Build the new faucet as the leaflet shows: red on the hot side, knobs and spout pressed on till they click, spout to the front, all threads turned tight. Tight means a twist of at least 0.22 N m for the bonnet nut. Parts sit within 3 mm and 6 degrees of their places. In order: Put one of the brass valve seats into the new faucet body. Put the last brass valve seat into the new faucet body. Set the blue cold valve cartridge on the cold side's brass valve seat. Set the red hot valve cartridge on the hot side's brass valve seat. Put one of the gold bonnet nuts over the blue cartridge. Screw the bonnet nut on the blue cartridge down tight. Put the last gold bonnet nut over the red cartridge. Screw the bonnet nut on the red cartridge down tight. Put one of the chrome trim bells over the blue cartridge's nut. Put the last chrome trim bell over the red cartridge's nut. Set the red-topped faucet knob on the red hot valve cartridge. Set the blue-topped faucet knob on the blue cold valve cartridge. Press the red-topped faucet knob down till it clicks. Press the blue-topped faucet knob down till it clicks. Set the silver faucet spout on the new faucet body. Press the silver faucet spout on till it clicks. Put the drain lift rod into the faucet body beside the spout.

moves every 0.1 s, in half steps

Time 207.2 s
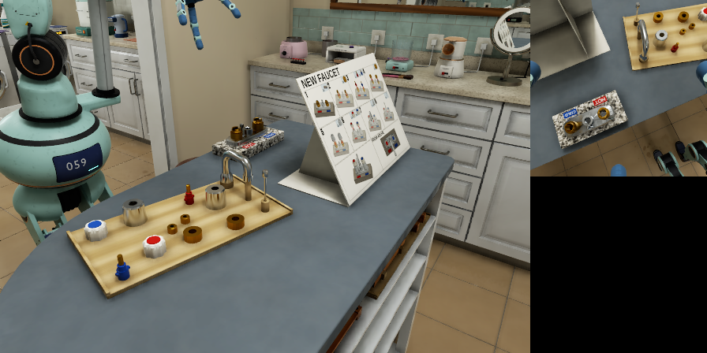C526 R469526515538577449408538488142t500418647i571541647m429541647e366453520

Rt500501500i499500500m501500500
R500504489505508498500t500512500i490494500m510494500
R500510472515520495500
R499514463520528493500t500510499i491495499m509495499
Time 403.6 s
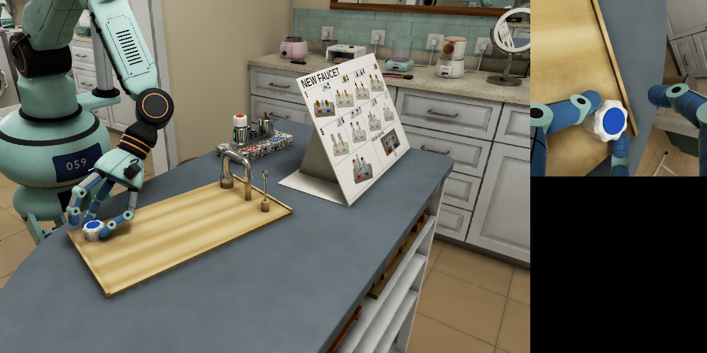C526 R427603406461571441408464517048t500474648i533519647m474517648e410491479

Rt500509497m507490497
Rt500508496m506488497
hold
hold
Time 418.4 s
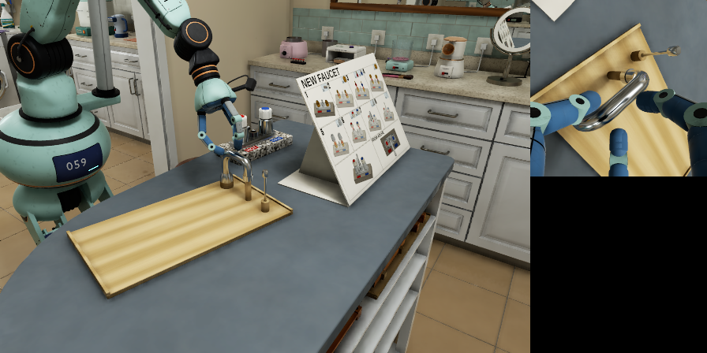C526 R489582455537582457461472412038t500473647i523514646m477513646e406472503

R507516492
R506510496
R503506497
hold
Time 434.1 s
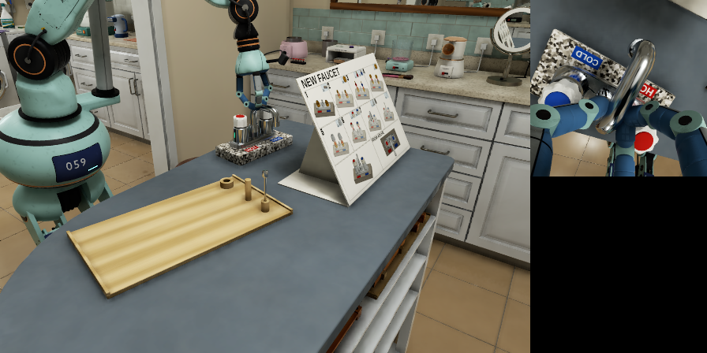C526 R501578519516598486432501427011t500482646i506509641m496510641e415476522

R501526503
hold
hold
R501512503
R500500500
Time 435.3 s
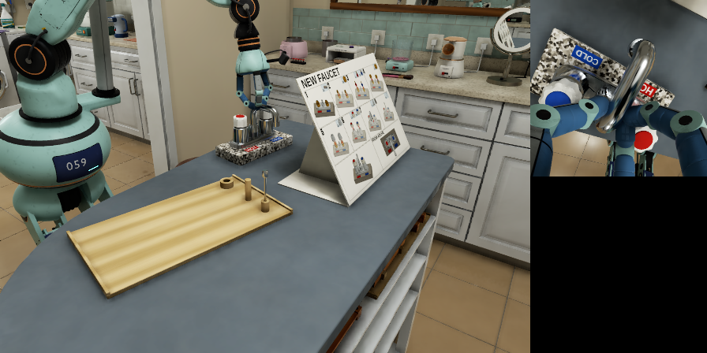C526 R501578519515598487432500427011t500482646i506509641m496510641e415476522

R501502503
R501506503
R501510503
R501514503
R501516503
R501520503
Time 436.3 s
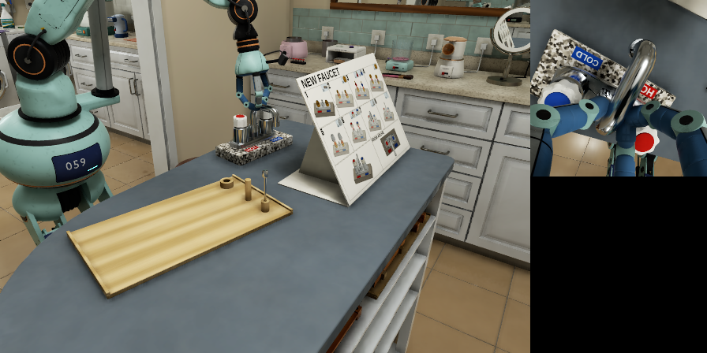C526 R501578519516598487432501427011t500482645i506510641m497510640e415476522

R501530503
Rm520480480
Rt500529482m520481481
R499500504i476484479m522483480
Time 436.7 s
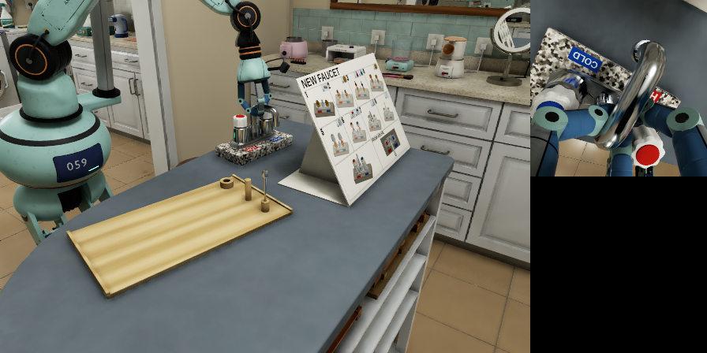C526 R502583519515598486432500427000t500493641i506503640m497506639e417478522

R495486502t500519487
R496482500t500520487
R497480501t500521486i475486479m522484480
R497478501
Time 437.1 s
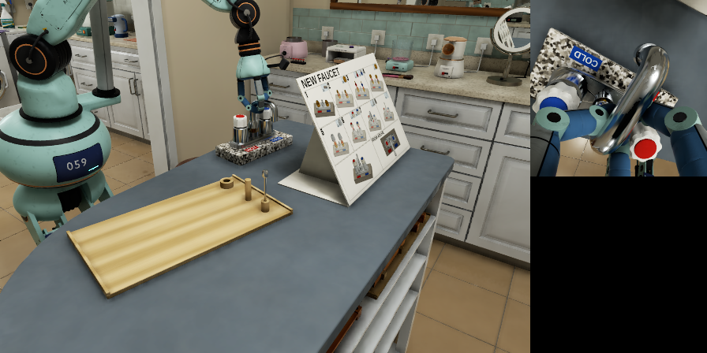C526 R501580519515598486432500427000t500493642i506502640m497503640e416477522

Rt500519488i476488481m521486482
Rt500514492i482492488m515490489
Rt500513492
Rt500514492
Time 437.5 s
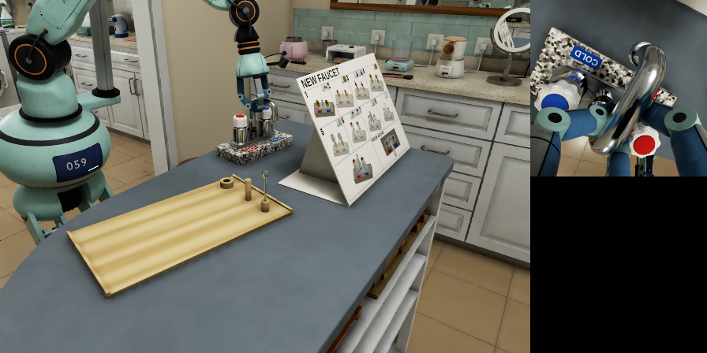C526 R501580519515598487432500427000t500493642i507502641m496504641e416477522

Ri481491487
hold
Rm516489488
R500502500t500515491
Rm517489487
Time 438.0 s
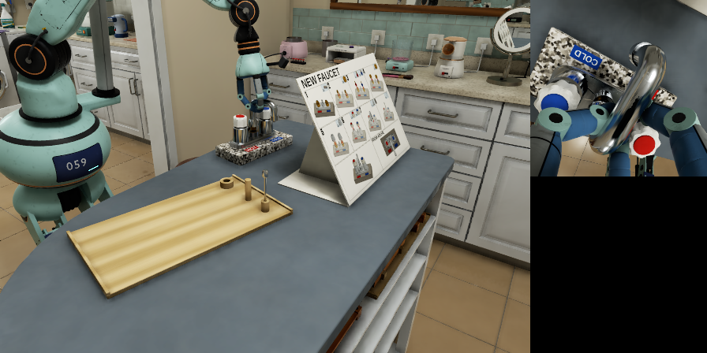C526 R501580519515598487432500427000t500493643i507502642m496503641e416477522

hold
Ri480490486
hold
R499498497
R498496493t500516490
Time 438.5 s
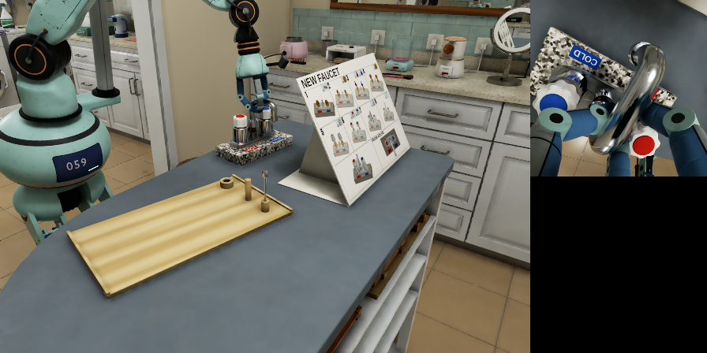C526 R501580518515598487432500427000t500493643i506502642m496504641e416477522

R498494493
hold
hold
hold
R504500501496502505500
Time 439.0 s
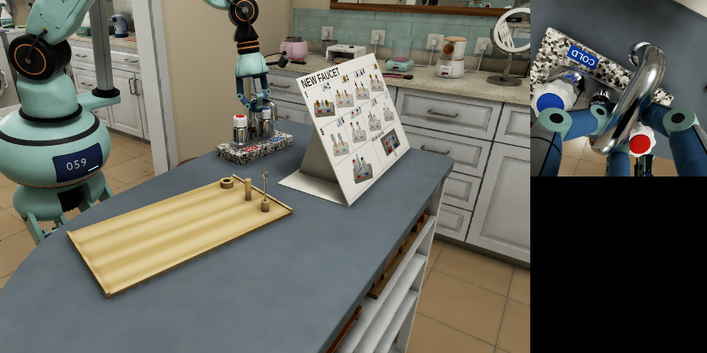C526 R501579518515598487432500427000t500493643i506502642m496504641e415476522

R507502503493504508500
R506506502495502507500
R502510501
R499510497
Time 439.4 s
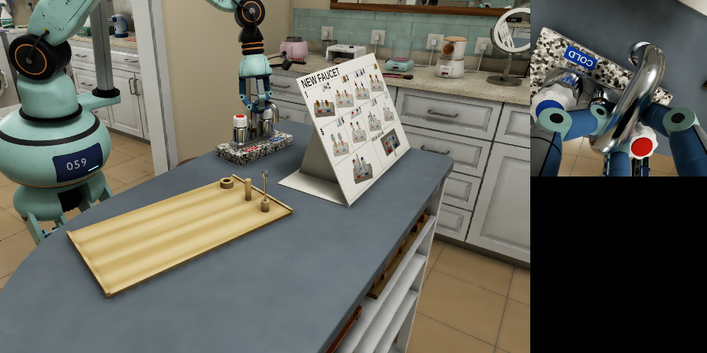C526 R502581518510598483431495428000t500493643i507502642m496504641e418479523

R498510499
R500510500
R502508501
R500504500
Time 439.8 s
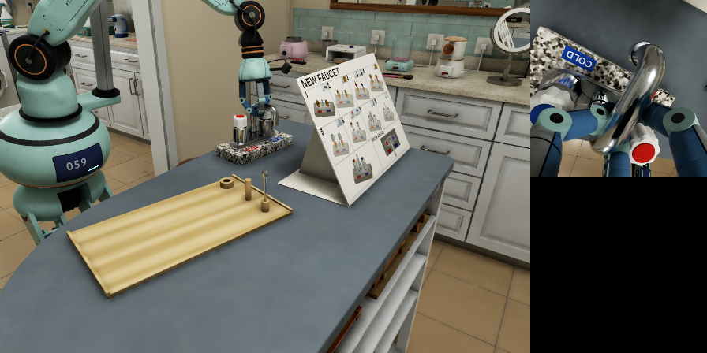C526 R502583518510598483431495428000t500493643i506502642m496504641e419480523

hold
hold
hold
Rt500508495i488495492m509493493
Rt500493501i503504501m494502502
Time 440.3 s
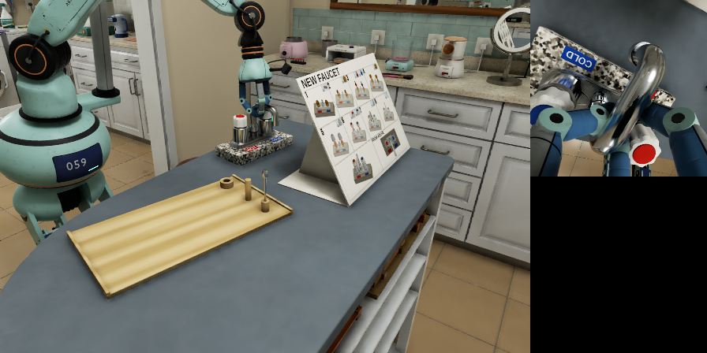C526 R502583518510598483431495428000t500493643i507502642m496504641e419480523

Rt500483503i515510504m483509505
Rt500482503i516511504m482509505
hold
Rt500495500
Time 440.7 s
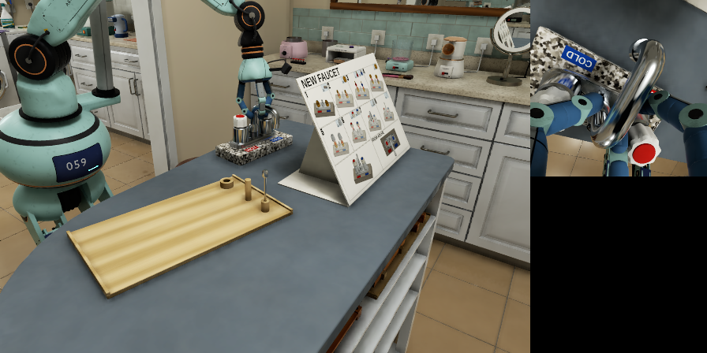C526 R502583518510598483431495428033t500475647i521512646m480512646e419480523

Rt500499500
R500498500
R499492502
R499484504
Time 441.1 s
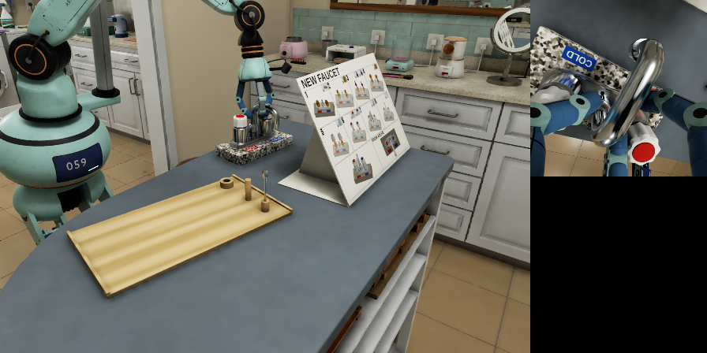C526 R501582518510598483431495428037t500474647i523513646m478513647e419480523

R499478504
R497476503
R497478503
R499484504
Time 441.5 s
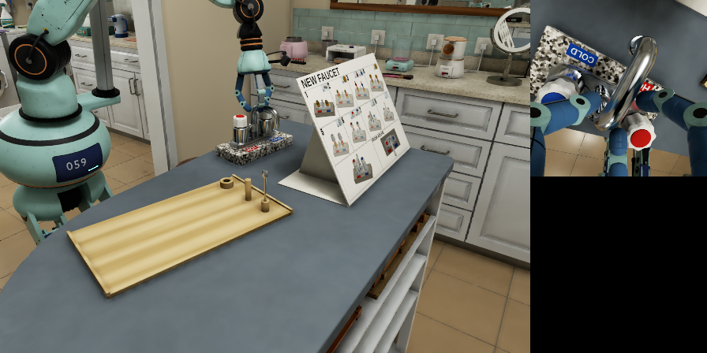C526 R501577519510598483431495428037t500474647i523513646m477513647e417478523

R501492503
Ri499500500
hold
hold
R502500494508498501500t500505500i496498500m504498500
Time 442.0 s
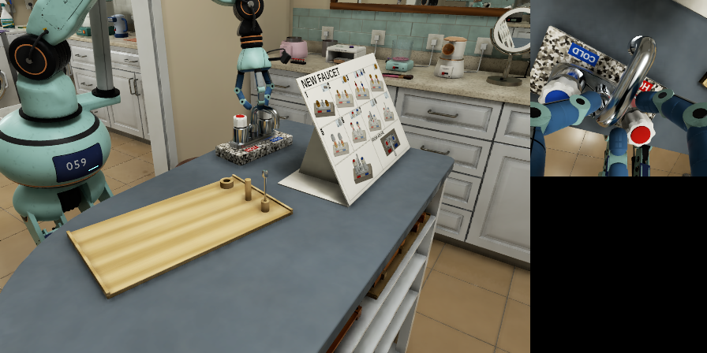C526 R501576519510598483431495428036t500474647i522513646m477513647e416477523

R506500489515494501500
R504500491511496500500t500505500i496498500m505498500
R501500496t500505500i496497500m505498500
Rt500505500i496497500m504497500
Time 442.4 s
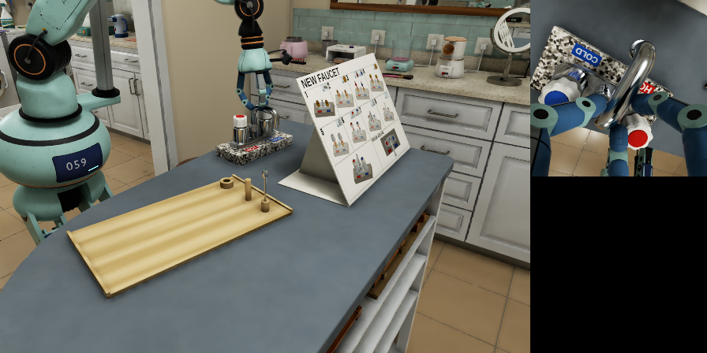C526 R502576518511599491433500426026t500479647i518511647m482511647e417477521

Rt500500499i500499500m505497500
Rt500512494i486492492m514491492
Rt500524487i473484481m527484480
Rt500533479i466480471m533479469
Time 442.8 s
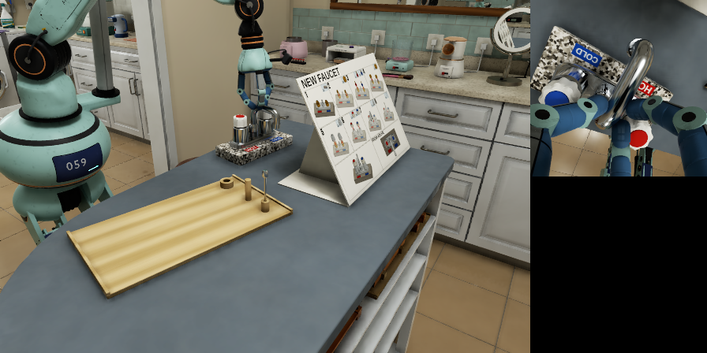C526 R502576518510599490433500426014t500481646i509509643m492509644e417478521

Ri475480477m525479476
Rt500532479i479478479m521477478
R497500503499502497500i479477479
R496498505495506496500m520476479
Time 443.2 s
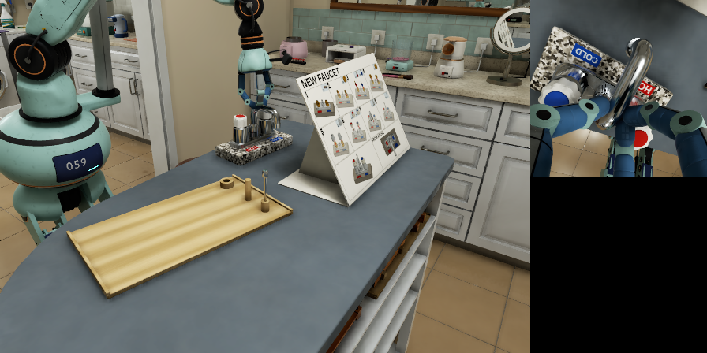C526 R501576518511599490432500426011t500482645i506510642m495510642e416477521

R495498507493508495500
R495500507493508495500i480476479m519475478
R497502503
R497506501t500531480i481476480m517474479
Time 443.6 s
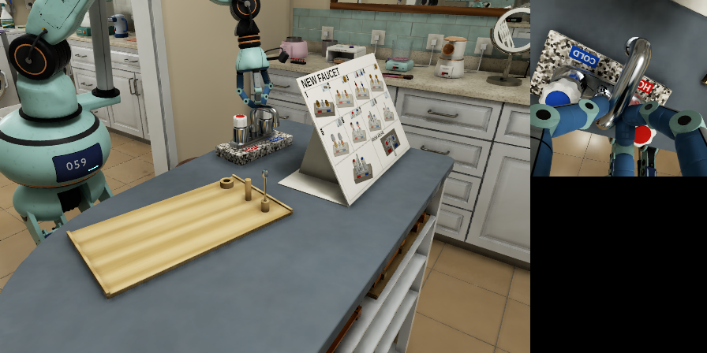C526 R501576519513598485429499430011t500482645i506509643m496510643e415476523

R499510502500502500500
R499514502
R499518502t500532479i482476480m515474480
R497520501
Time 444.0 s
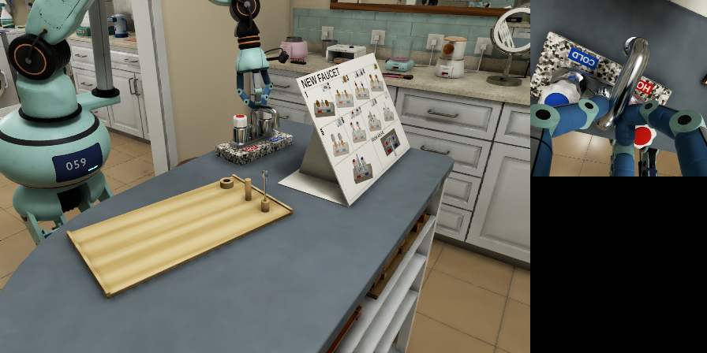C526 R501577518514598484428499431011t500482646i507509642m496509642e415476523

R497524501t500531481i474480475m524479475
R498526499
R498526499
hold
Rm523479476
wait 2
R498528499
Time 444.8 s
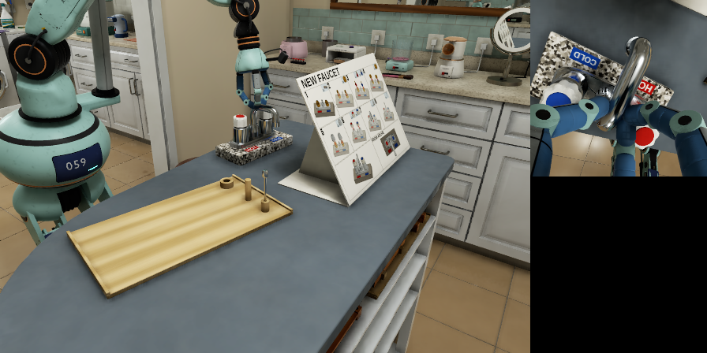C526 R501577519515598484428500431011t500482645i507510642m497510642e415476523

R498530499
R498530499
R498528499
R498520499
R498510499
R498502499
